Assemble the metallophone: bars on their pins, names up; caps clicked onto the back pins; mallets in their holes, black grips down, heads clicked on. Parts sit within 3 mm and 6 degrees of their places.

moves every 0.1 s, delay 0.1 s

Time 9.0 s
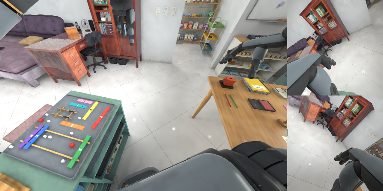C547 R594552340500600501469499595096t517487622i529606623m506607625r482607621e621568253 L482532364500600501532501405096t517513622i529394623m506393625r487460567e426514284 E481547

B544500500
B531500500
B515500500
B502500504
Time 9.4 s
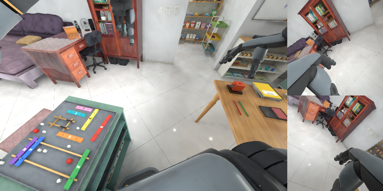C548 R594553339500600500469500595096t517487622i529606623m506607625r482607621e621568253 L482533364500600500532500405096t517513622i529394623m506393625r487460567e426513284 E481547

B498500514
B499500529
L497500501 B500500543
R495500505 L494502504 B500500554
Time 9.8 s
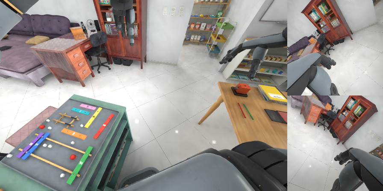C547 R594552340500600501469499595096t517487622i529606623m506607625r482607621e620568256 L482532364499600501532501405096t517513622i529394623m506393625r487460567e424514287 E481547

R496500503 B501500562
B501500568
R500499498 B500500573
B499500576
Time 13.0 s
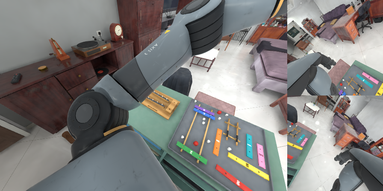C546 R625553165501600500584499554096t517487622i529606623m506607625r482607621e551568119 L622533280500600500416501446096t517513622i529394623m506393625r487460567e532514315 E557546

hold
hold
hold
hold
hold
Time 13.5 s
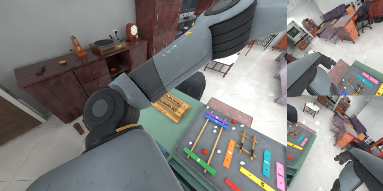C546 R619553154501600500589499546096t517487622i529606623m506607625r482607621e540568114 L626533269501600500412501453096t517513622i529394623m506393625r487460567e539514312 E562546

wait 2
L500502497498500500500
L501506493494500500500
L501511487490501500500
L501515481486501501500e501509506
L501518476481500501500e503510506
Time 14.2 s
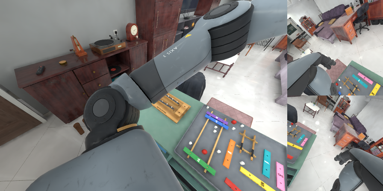C546 R619553154501600500589499546096t517487622i529606623m506607625r482607621e540568114 L626535265500600492411497454096t517513622i529394623m506393625r487460567e540516313 E562546

L500518471476498502500e503514508
L498518465471497504500e504519509
L495516462466496506500e503523512
L493512460462493509500e503527513
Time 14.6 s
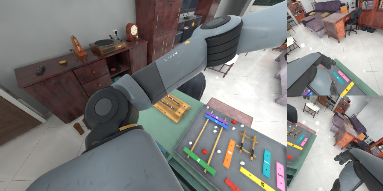C546 R619553154501600500589499546096t517487622i529606623m506607625r482607621e540568114 L626543251497591459413478457096t517513622i529394623m506393625r487460567e541522316 E562546

L492505461458490513500e502530513
L492498463453488517500e500532514
L494491469450485522500e499536514
L498485479448482528500e498538513
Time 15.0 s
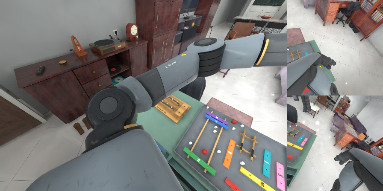C546 R619553154501600500589499546096t517487622i529606623m506607625r482607621e540568114 L622544232493548413426439472096t517513622i529394623m506393625r487460567e542534322 E562546

L503482490446480535500e495541513
L511482504444479541500e493543512
L519487519443479546500e489544512
L526498533442479552500e486545511
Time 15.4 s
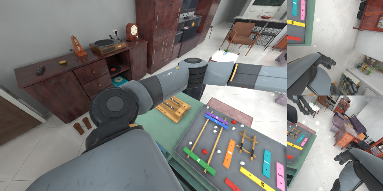C546 R619553154501600500589499546096t517487622i529606623m506607625r482607621e540568114 L624535226518473405470407521096t517513622i529394623m506393625r487460567e540551327 E562546

L531514543442479557500e483545510
L532532550441480560500e480546508
L529550553440481563500e477547505
L521561554438483564500e474548502
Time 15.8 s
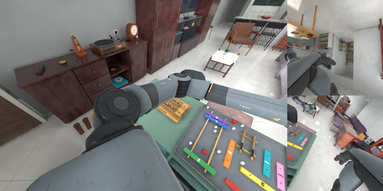C546 R619553154501600500589499546096t517487622i529606623m506607625r482607621e540568114 L641542248585459467519467592096t517513622i529394623m506393625r487460567e531574332 E562546

L508556552433485562500
L495536552430487555500
L485514554432488545500e468546491
L478503555437490536500e468543487
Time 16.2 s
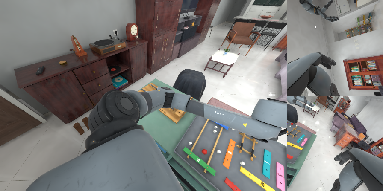C546 R619553154501600500589499546096t517487622i529606623m506607625r482607621e540568114 L644563269597524494491558581096t517513622i529394623m506393625r487460567e521589332 E562546

L474507556442491533500e468538485
L477521549454492532500e473529486
L486540531474495532500e486517490
L495555509496501530500e501504495
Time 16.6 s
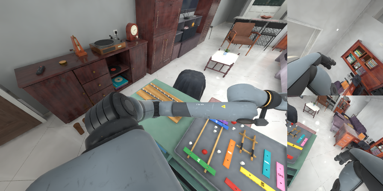C546 R619553154501600500589499546096t517487622i529606623m506607625r482607621e541568114 L634571293573560467439578508096t517513622i529394623m506393625r487460567e508606326 E562546

L500560494512508528500e511495498
L498559489519513525500e517489501
L493552490521516522500e517487502
L489545493520518519500e517486502
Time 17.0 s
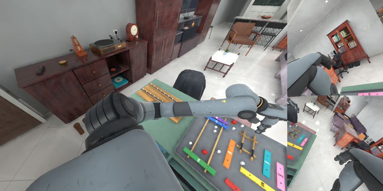C546 R619553154501600500589499546096t517487622i529606623m506607625r482607621e540568114 L631598291538589474415545529096t517513622i529394623m506393625r487460567e513603326 E562546

L487537495517518517500e516487502
L486530498514516514500e513488502
L487523499512515512500e511490501
L488517500509513510500e510491500
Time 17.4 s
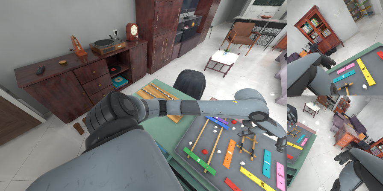C546 R619553154501600500589499546096t517487622i529606623m506607625r482607621e540568114 L625613290514598489418517555096t517513622i529394623m506393625r487460567e518599326 E562546

L491512501506510508500e507494500
L493507501504506505500
L496504500503503503500
hold
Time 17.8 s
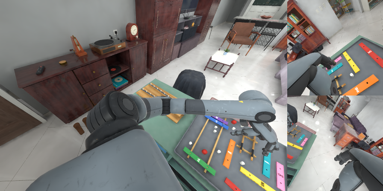C546 R619553154501600500589499546096t517487622i529606623m506607625r482607621e540568114 L620619290500600500427501568096t517513622i529394623m506393625r487460567e521596326 E562546

L500500500
hold
hold
L500506500t500495502i499505501m500506500
L500514500t500489502i499511501m500511500
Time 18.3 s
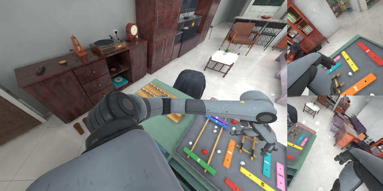C546 R619553154501600500589499546096t517487622i529606623m506607625r482607621e540568114 L620619290500600500427500569096t517513622i529394623m506393625r487460567e521595326 E562546

L500523500t500489501i499512501m500512500
L500529500499501499500t500489500i499512500m500512500
L500531500t500489500i499511500m500512500
L499529500t500488500i499511500m500512500
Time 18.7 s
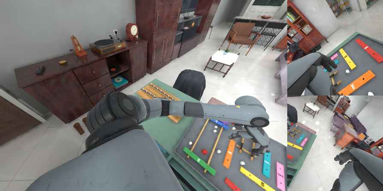C546 R619553154501600500589499546096t517487622i529606623m506607625r482607621e540568114 L621628290500600500428500569076t517500624i528408625m506407625r487460567e519598325 E562546

L500521500t500487500i499511500m500512500
L500514500t500488500i499512500m500512500
L500507500t500490500i499511500m500512500
Lt500491500i499506500m500505500
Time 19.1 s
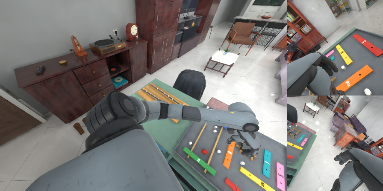C546 R619553154501600500589499546096t517487622i529606623m506607625r482607621e540568114 L620639290500600499428501570042t517483624i526425625m506425625r487460567e518601323 E562546

Lt500498500i500504500m500504500
Lt500497500
L499500500i500502499m500502499
L499504498i500500499m500501500
